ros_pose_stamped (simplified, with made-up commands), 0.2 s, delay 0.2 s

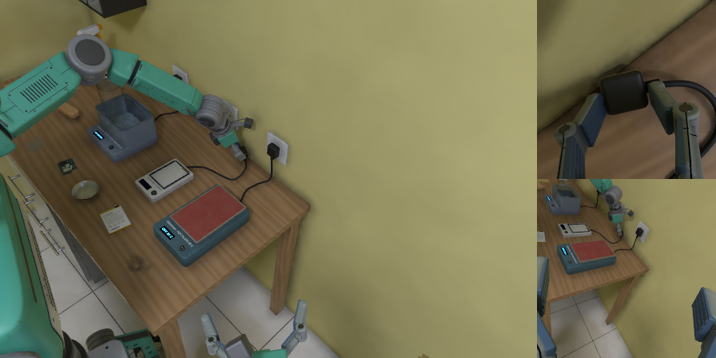R 372 -318 407, 44 86 -27, 90 -42 12, 116. L 707 323 44, 44 -1 -90, -20 -98 -8, 42. Base. Camera 225 -530 965, 40 55 -73, 85 -53 6
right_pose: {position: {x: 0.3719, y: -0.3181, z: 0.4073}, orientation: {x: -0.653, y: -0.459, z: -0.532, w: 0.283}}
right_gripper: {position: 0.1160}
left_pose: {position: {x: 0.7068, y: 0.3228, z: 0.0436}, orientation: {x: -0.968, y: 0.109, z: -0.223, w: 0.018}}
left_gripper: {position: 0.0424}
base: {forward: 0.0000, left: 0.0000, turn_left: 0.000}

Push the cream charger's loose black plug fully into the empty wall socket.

right_pose: {position: {x: 0.3721, y: -0.3181, z: 0.4072}, orientation: {x: -0.653, y: -0.459, z: -0.532, w: 0.282}}
left_pose: {position: {x: 0.7068, y: 0.3225, z: 0.0433}, orientation: {x: -0.969, y: 0.110, z: -0.223, w: 0.018}}
left_gripper: {position: 0.0301}
base: {forward: 0.0000, left: 0.0001, turn_left: 0.000}
